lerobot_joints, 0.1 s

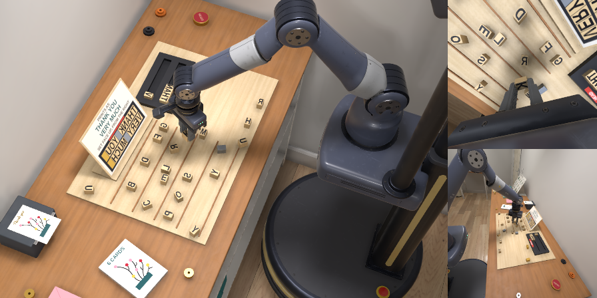R joints -23 52 75 0 53 -40, 538 203 87, 0 1 -100, 89 -46 0, 24. Torso joints 531. Base. Camera 114 1168 1617, 17 -52 -84, -93 -36 4
{"j1.pos": -22.8, "j2.pos": 51.5, "j3.pos": 75.2, "j4.pos": 0.4, "j5.pos": 53.1, "j6.pos": -40.0, "grip.pos": 22, "t1.pos": 530.5, "forward.pos": 0.0, "left.pos": 0.0, "turn_left.pos": 0.0}

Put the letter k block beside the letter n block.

{"j1.pos": -15.8, "j2.pos": 53.8, "j3.pos": 70.6, "j4.pos": 0.1, "j5.pos": 55.6, "j6.pos": -57.0, "grip.pos": 14, "t1.pos": 530.6, "forward.pos": 0.2, "left.pos": -0.2, "turn_left.pos": 0.0}
